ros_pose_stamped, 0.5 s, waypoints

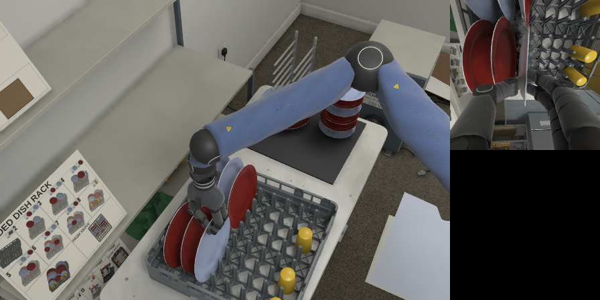R 783 74 1001, -11 5 -99, -94 -34 9, 0, tips 0 -11 175, 15 8 179, -15 9 178. Base. Camera 168 545 2219, 50 -43 -75, -67 -74 -1
pose: {position: {x: 0.7828, y: 0.0737, z: 1.0008}, orientation: {x: 0.817, y: -0.573, z: -0.057, w: 0.013}}
gripper: {position: 0.0000}
thumb: {thumb_x: 0.0000, thumb_y: -0.0105, thumb_z: 0.1750}
index: {index_x: 0.0152, index_y: 0.0084, index_z: 0.1785}
middle: {middle_x: -0.0152, middle_y: 0.0094, middle_z: 0.1776}
base: {forward: 0.0000, left: 0.0000, turn_left: 0.000}

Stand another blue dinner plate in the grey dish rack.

pose: {position: {x: 0.7820, y: 0.0743, z: 0.9879}, orientation: {x: 0.818, y: -0.573, z: -0.057, w: 0.010}}
thumb: {thumb_x: 0.0000, thumb_y: 0.0097, thumb_z: 0.1650}
index: {index_x: 0.0152, index_y: -0.0139, index_z: 0.1668}
middle: {middle_x: -0.0152, middle_y: -0.0115, middle_z: 0.1667}
base: {forward: -0.0001, left: 0.0000, turn_left: 0.000}
